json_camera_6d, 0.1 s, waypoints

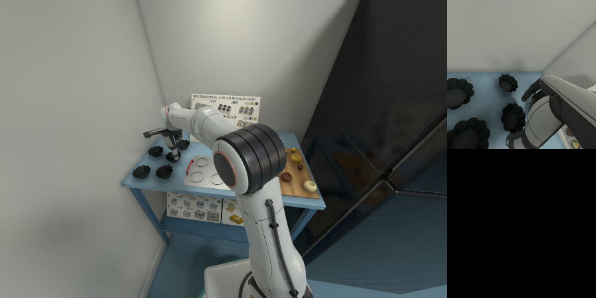R -276 12 810, 0 78 62, -53 -53 66, 64, tips 21 8 177, 21 125 178, 9 62 105, -14 57 94, -30 55 84. Base. Head -10 39. Camera 1441, 0 -78 -63
{"arm": {"position": [-0.276, 0.012, 0.810], "rotation": [-0.849, 0.332, -0.412, -0.529, -0.528, 0.664], "gripper": 0.064, "thumb": [0.021, 0.008, 0.177], "index": [0.021, 0.125, 0.178], "middle": [0.009, 0.062, 0.105], "ring": [-0.014, 0.057, 0.094], "little": [-0.030, 0.055, 0.084]}, "base": [0.000, 0.000, 0.000], "head": [-0.175, 0.681]}

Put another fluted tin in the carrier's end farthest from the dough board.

{"arm": {"position": [-0.275, 0.039, 0.830], "rotation": [-0.848, 0.329, -0.415, -0.530, -0.529, 0.663], "gripper": 0.048, "thumb": [0.021, 0.021, 0.177], "index": [0.021, 0.113, 0.178], "middle": [0.009, 0.062, 0.104], "ring": [-0.014, 0.057, 0.093], "little": [-0.030, 0.055, 0.084]}, "base": [0.000, 0.000, 0.000], "head": [-0.175, 0.681]}
